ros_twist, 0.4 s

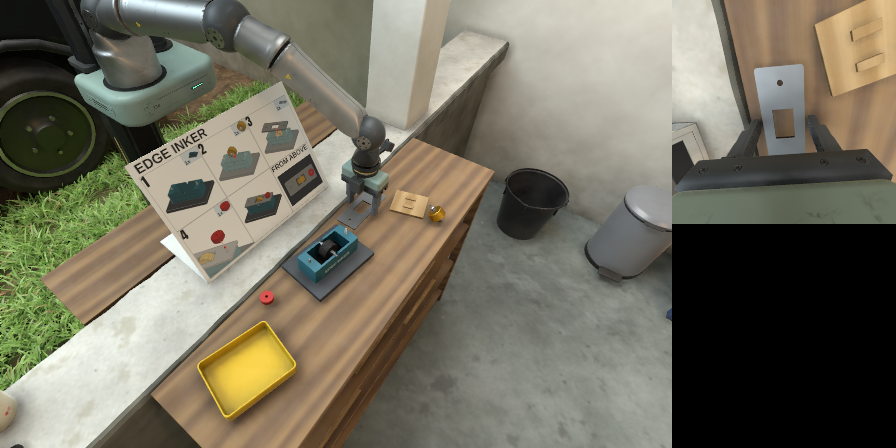R 716 141 14, 0 0 -100, 100 0 0, 66. Base. Camera 1079 -460 732, -40 53 -75, 80 60 0

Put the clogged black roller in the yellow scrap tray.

twist: {linear: {x: 0.002, y: -0.006, z: 0.117}, angular: {x: 0.00, y: 0.00, z: 0.00}}
gripper: {position: 0.066}
cmd_vel: {linear: {x: 0.000, y: 0.000}, angular: {z: 0.000}}
